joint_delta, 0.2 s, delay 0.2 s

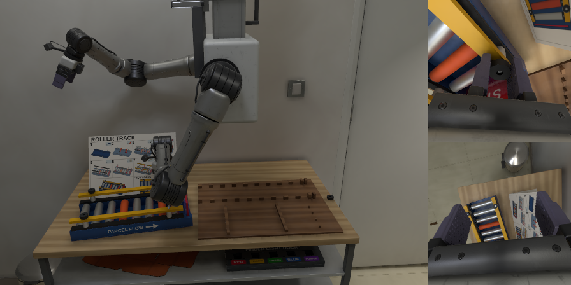R joints 77 18 -52 90 48 -107 52, 635 -90 540, 50 0 -87, 0 -100 0, 94. L joints 28 10 -80 105 29 -99 44, 270 -53 102, 0 0 -100, -64 -77 0, 27. Torso joints 520. Base. Camera 95 1270 810, -2 -93 -37, -100 4 -3

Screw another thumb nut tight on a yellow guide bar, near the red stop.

R500500500500501500500500 L613509379501594572130496 B500500500
